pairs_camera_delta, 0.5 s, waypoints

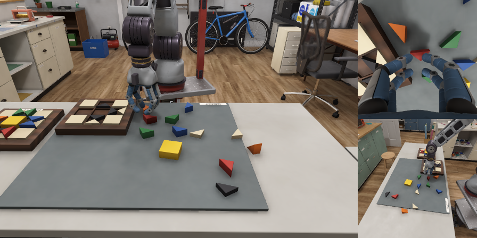R -117 -39 804, -1 86 51, 93 20 -32, 19, tips 19 -17 146, 18 17 146, -18 17 146, -18 -18 146. Camera 443, 0 -86 -50

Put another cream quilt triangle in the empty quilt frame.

position x=+138 y=+31 z=-51 rotation rx=-0.7 ry=+30.7 rz=+17.5 grip=+1 thumb thumb_x=+0 thumb_y=+0 thumb_z=+0 index index_x=+0 index_y=+0 index_z=+0 middle middle_x=+0 middle_y=+0 middle_z=+0 ring ring_x=+0 ring_y=+0 ring_z=+1
